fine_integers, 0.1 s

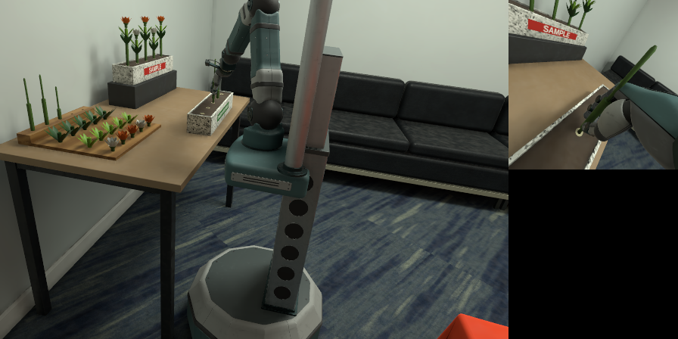R 365 -465 892, 24 -2 -97, 27 -96 9, 6, tips 15 34 124, 24 54 125, 6 55 125. Base. Camera -68 1117 1281, 11 -90 -43, -98 -18 11
36517,-46543,89242,30324,4365,3601,558,1465,3393,12383,2354,5447,12502,580,5455,12473,0,0,0

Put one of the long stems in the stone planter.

36516,-46548,88697,30322,4381,3626,0,1504,4262,12115,2246,4969,12316,569,5079,12295,1,0,0
